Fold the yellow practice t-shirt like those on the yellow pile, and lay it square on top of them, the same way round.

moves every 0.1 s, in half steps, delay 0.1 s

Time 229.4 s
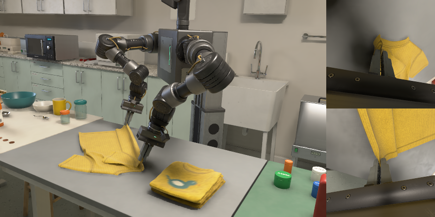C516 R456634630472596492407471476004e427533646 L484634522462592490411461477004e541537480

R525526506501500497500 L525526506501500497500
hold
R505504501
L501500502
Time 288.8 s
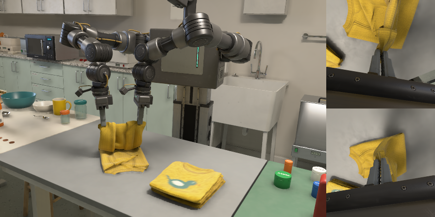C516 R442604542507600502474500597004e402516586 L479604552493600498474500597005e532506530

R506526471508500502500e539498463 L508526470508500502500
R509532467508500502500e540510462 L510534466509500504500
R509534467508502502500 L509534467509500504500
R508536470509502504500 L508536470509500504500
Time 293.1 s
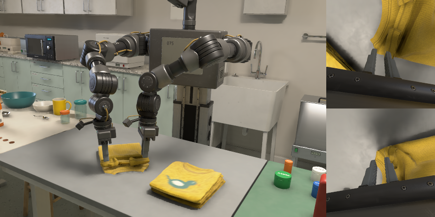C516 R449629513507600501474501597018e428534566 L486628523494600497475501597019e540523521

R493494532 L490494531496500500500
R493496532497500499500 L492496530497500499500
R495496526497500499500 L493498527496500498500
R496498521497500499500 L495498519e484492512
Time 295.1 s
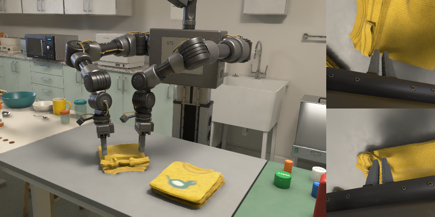C516 R445631529508599490475512596007e407536581 L482631539498599487475512596008e530528529

R499524498 L501526497e503536498
R504520491 L504520491e510528494
R506514483 L506512483e509522492
R506506478 L507508480e511514491
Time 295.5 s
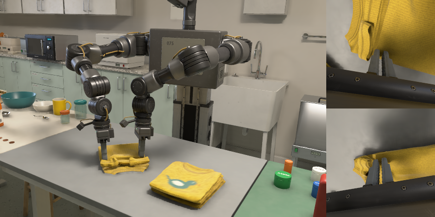C516 R445637529509599490475512596007e408540580 L482636538498599487475512596008e531534528

R506504483 L506504483
L503500489
L501500495
hold
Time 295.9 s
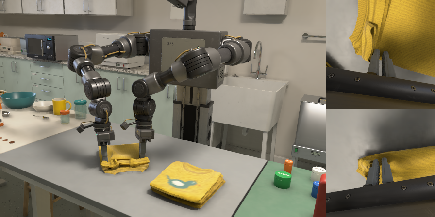C516 R446637525509599490475512596007e411540578 L483637535498599487475512596008e533535527

hold
hold
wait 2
R499502498 L500502500
R499504498 L500504500
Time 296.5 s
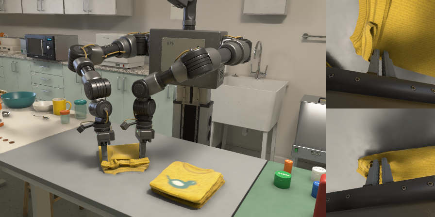C516 R446637525509599490475512596007e411540578 L483637535498599487475512596008e533535527

R502506499
L500504500
R502504499 L500504500
R500504500 L500504500
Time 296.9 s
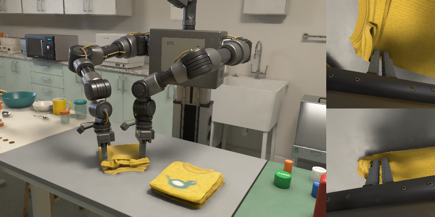C516 R446638525509599490475512596007e411541578 L483638535498599487475512596008e533536527

R500506500 L500504500
R500506500 L500504500
R500504500500502500506 L500504500500500500505
R501504497 L501502497
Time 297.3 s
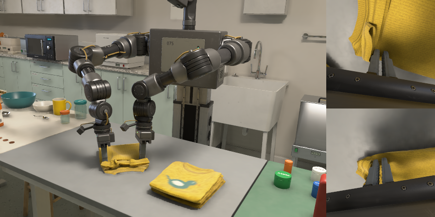C516 R446639525509599490475512596007e411542578 L483639534498599487475512596008e533536527

R501504495500500500511 L501502495500500500511
R503504494 L502500492
R501502495500500500505 L500502493500500500505
R503502494 L500502493
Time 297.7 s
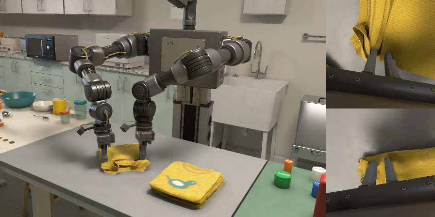C516 R447639524509599490475512596023e412542577 L483639534498599487475512596024e533537527

R501502495500500500506 L501502495500500500505
R503502494 L503500494
R501502495500500500505 L503502494500500500505
R502502492 L502502492
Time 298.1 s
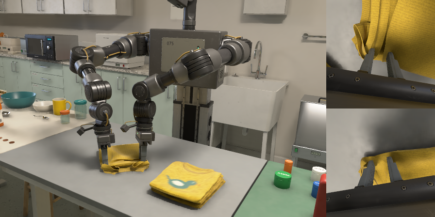C516 R447639523509599489475512596033e413542577 L483639532498599487475512596034e533537526

R502504492500500500505 L500502493500500500505
L502502492
R501502495500500500505 L502502492500500500506
R500502493 L502502492
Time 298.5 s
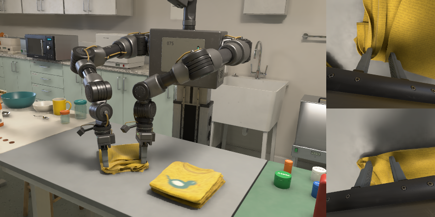C516 R447639521509599490475512596043e414542576 L484639531497599487475512596045e534537526

R502504492500500500506 L500502493499500498505
R502504492 L502502492
R501504495500500500505 L501502495500500500505
R503502494 L502502492500500500500
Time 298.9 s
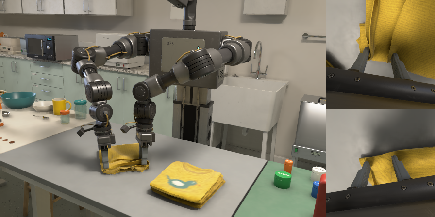C516 R448639520509599490475512596054e415542575 L484639530498599487475512596054e534537526

R503504494500500500505 L503502494500500500505
R502502492 L502502492
R500504493498500501505 L502504492500500500505
R502502492 L502502492
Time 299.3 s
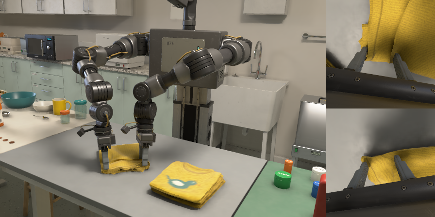C516 R448639519509599490475512596064e417542574 L484639529498599487475512596064e535536525

R502504492498500501505 L502502492499500498505
R502502492 L502502492
R500504493499500498505 L502504492497500499505
R502504492 L504502491
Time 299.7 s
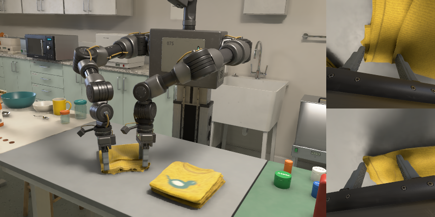C516 R448639518508599490475512596074e418542573 L484639528498599487475512596074e535536525

R502504492500500500505 L502502492500500500506
R502502492 L503504489
R502504492 L502504492
hold
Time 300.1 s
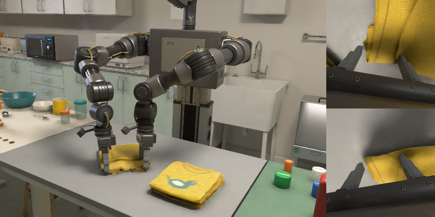C516 R448639517508599490475511596079e419542572 L485639526498599488475511596081e536536524

hold
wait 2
L500504496
R501504497 L500504493497502499500
R500504496497502499500 L501504490497504499500
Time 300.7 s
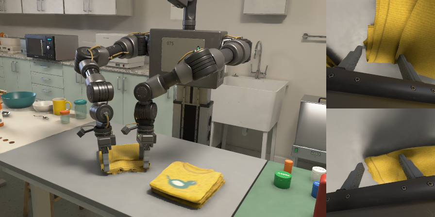C516 R448639516508599490475511596079e420542572 L485639526498599488475511596081e536536524

R498506492497506499500 L501504486497506499500
R497504490499510498500 L499504479500508500500
R496504489499512498500 L498504473500512500500
R495506487497514499500 L497502467497514499500
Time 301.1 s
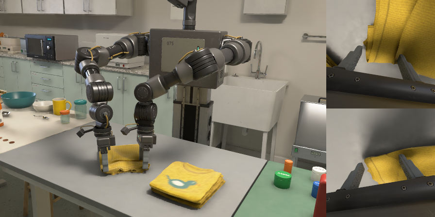C516 R448639515508599490480511597079e420542572 L485639523497599488479511597081e537536524

R494506485498516501500 L496502465497516499500
R492504486498518501500 L496502461497518499500
R493504483498520501500 L495502456499522498500
R492504482497522499500 L495500452497522499500
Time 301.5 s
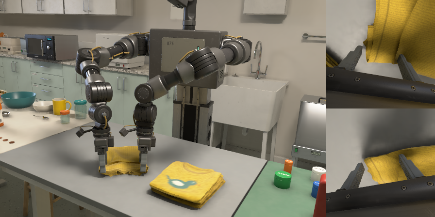C516 R447639513506599489490511599079e421543571 L484639517496599488490512599081e537535523

R492504482497524499500 L492500451498524501500
R490504483497526499500 L492500451498524501500
R493504483498526501500 L489500451500526500500
R492504482498526501500 L489500451500526500500
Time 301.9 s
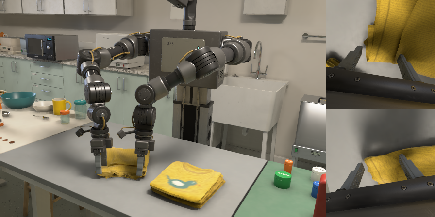C516 R445639511505599488505512599079e422544571 L483638509494599489505512599081e537535523

R494504482498524501500 L489500451498526501500
R495504484497524499500 L489502453498524501500
R495504484497526499500 L489500453498524501500
R495504484498526501500 L488500456500524500500
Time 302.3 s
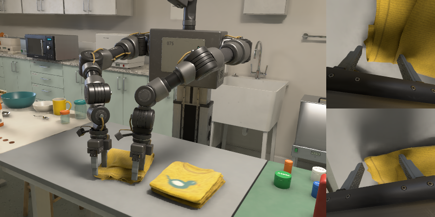C516 R444639508503599487521512597079e424545570 L481638500492599490521512597081e536535524

R495504484498524501500 L488500456498522501500
R498502485498522501500 L487502461500522500500
R499504487500520500500 L490502464498520501500
R500504488500518500500 L489502469498518501500
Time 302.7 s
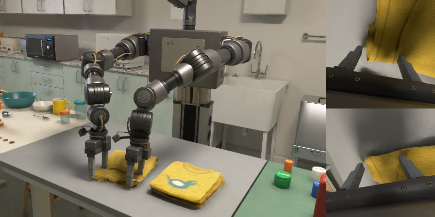C516 R443639505501599487535512593079e427546568 L479638492491599491536511593081e533538527

R499504491498516501500 L491504473497514499500
R502502492498514501500 L491504477500512500500
R500504493498510501500 L493504481500510500500
R501504495497508499500 L495502484500508500500
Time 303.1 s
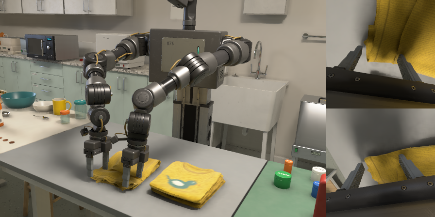C516 R443639504499599487544512589079e429547567 L477638487490599492544512589081e529542530

R500506496 L496504489
R501504497498504501500
hold
R501504497
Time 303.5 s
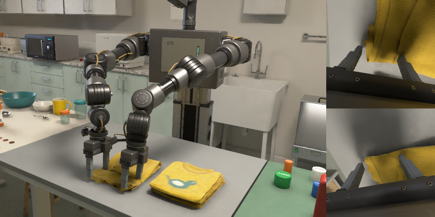C516 R443639504499599487547512587079e430547567 L476639486490599492547512588081e528544532

hold
hold
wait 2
R500494500 L500492500498502501500
R501480502497500499500 L501478502498502501497
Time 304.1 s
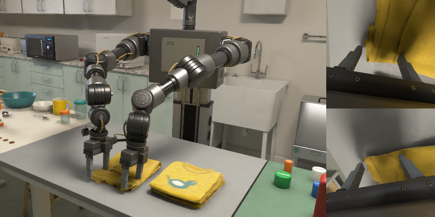C516 R443639504499599487547512587079e430547567 L476639486490599492547512588081e528544532

R503460505 L503460505498500504500e527452468
R507448512495500499496 L507450512498500504495e538448462
R511448519493500500500 L510450522496502505500e551446456
R515460529491500501494 L515460529494502506496e559458454
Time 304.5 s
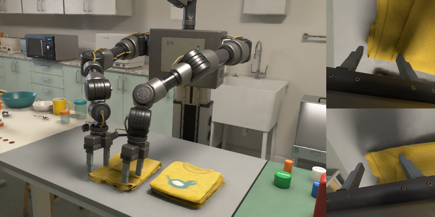C516 R444633504499599485547513587077e426544569 L477633487488599491547514587076e532537527

R520470537492500502500 L520470537492502507500
R524476544490500503496 L524474544491502508496
R531480553487500505500 L530478554489502509500
R535482560485502506496 L533480560487502510496
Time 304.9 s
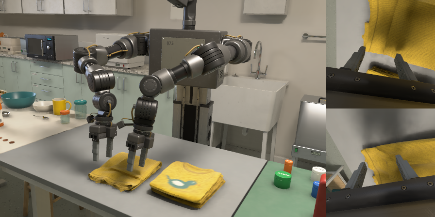C516 R447626511498598479547519586067e417541574 L480626493484598486548520586068e544529519

R538484564483502507500e473496521 L535486563487502510500
R537488562483502507497e488482507 L534490561484502509497
R535496560482500508500e494482501 L534496561484502509500
R535500560482500508500e511482491 L533500560484502509497
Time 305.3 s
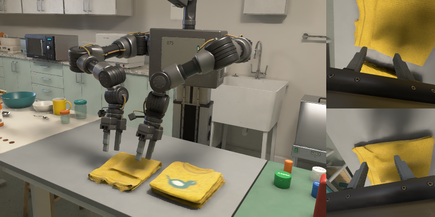C516 R454623522493595469547531583060e412540578 L486623504477595477547531583061e554524514

R538504564482500508500e526476480 L535504563484502512500
R539508566483500510495e543466463 L537508567484502512500
R540514567484500509500e565468453 L538514568484502512500
R537516562483500510497e587474442 L534518561483500510495
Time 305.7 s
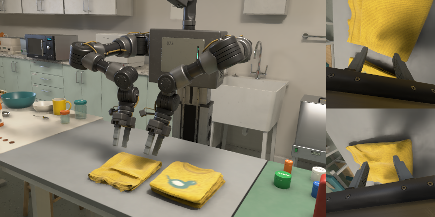C516 R461624534488590457545543578055e415536574 L493623516470590467545543578058e557524513

R528522551483500510500e603484442 L527524549483500510500
R519524535483500510500e612492446 L518524534481500511500
R508534518483500510500e606510456 L509532520483502510500
R503540505483500510500e598526466 L504540507483500510500e489564509
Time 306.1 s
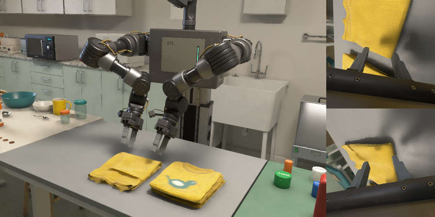C516 R466627544482583447541555573052e432532564 L498627526464583458542555572053e552530515

R499540498486502508500e574536480 L499540498486500508500e506568506
R500532496490500506500e548536490 L498536497490500506500e514560501
R499520498e521522497 L498520497e511534503
Re510510501
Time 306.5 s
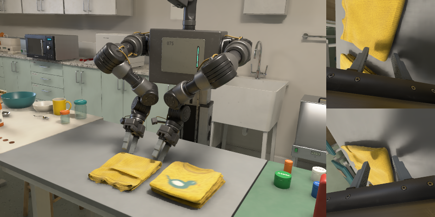C516 R467635544478576439538564567052e448539559 L498635526459576450539564566053e553543516

L500500500
L501500502
hold
hold
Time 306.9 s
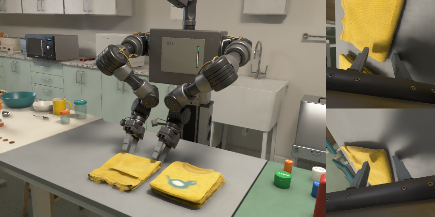C516 R466635544478576439538565566052e448539559 L498635526459576450539565566053e553543516

R498502497500502500500 L496502498500498500500
R496502493 L493502492
R493502488 L491504489
R492502486 L489502486
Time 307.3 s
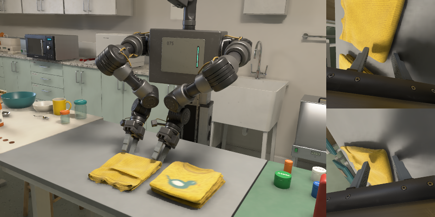C516 R466636544477576439538564566052e447539559 L498636526459576449538565566053e553543516

R491502484 L491502484
R492502486500500500496 L492500486500500500496
L496502493
R499502498500500500496 L499502498500500500496
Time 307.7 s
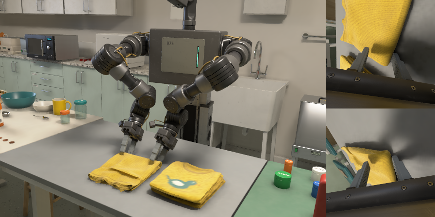C516 R465636541477576439538565566051e443538560 L496636523459576449538564566052e553542515

R501502502500500500496 L501504502500500500496
R502504503
R502504503500500500496 L501504502500500500496
L501504502
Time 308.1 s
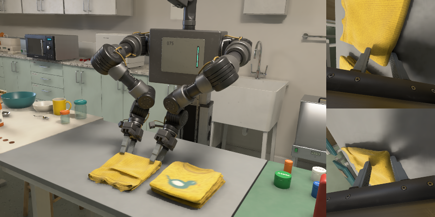C516 R464637541477576439538564566044e443538561 L496637523459576449538564566045e553543515

R501504502500500500496 L502504503500500500496e506510499
R501504502 L502504503e512516497
R501506502500500500496 L502504503500500500496
R501504502 L501504502
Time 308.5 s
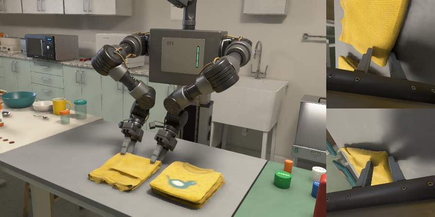C516 R465637541477576439538564566036e443539561 L496637523459576449538564566037e554544515

R501504502500500500496 L501504502500500500496
R502504503 L501504502
R502504503500500500496 L502504503500500500496
R502504503 L502504503
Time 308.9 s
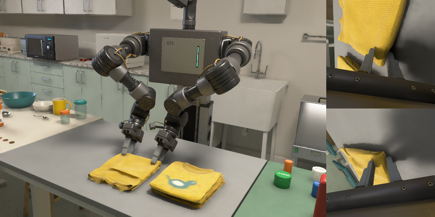C516 R465638542477576439538565566028e444540561 L496638524460576449538564566029e555546515

R502504503500500500496 L502504503500500500496
R502504503 L502504503
R503504505500500500496 L503504505500500500496
R503506505 L503504505
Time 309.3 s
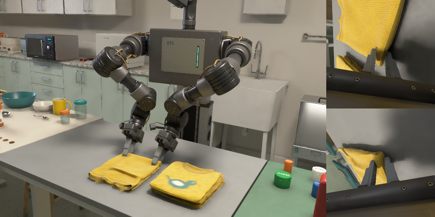C516 R465639542477576439538565566017e445541561 L497639524460576449538564566017e555547516

R502504503500500500496 L502504503500500500496
hold
R500502500500500500497 L500500500500500500496
hold
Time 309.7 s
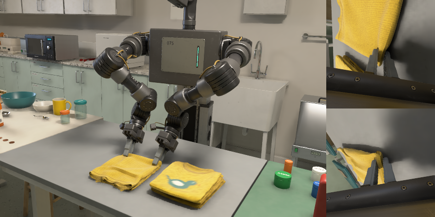C516 R466639543477576439538565566013e445542560 L497639525459576449538565566014e555547516

R500500500500500500497 L500500500500500500497
hold
hold
hold
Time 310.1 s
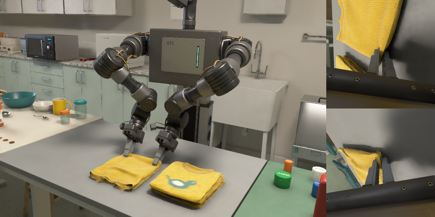C516 R466639543477576439538565566009e445542560 L497639525459576449538565566009e555547516

R500500500502500499497 L500502500500500500497
L502502499500500500506
L502502499502500499506
R501502502500500500500
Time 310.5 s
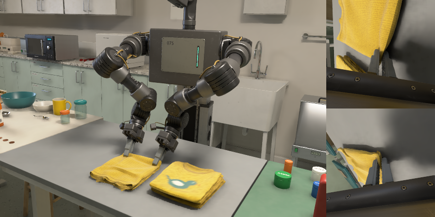C516 R466639543477576439538564566007e445542561 L497639525459575449538565566008e555547516

L500502500
hold
hold
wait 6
R500494500502500499500 L500494500
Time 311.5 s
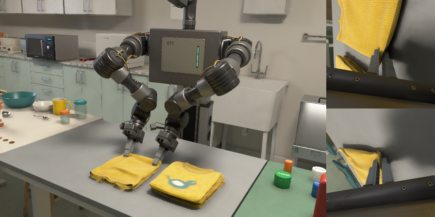C516 R466639543477576439538565566007e445542560 L497639525459576449538565566008e555547516

R499482498503500498500 L501482497503500498500
R498466497505500497500 L500466496505500497500
R496454498507500496500 L500454496507500496500
R495444496508500498500e476436503 L498444497507500496500
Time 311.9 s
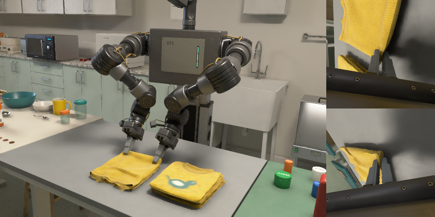C516 R466635542478577441539563567007e443539560 L497635524460577451539563567008e555544515

R497440495509500495500e471428506 L497442495509500495500
R495440491509500495500e465430511 L495440491509500495500
R495442491510500494500e461432516 L497442490510500494500
R492440491510500494500 L497440490510500494500
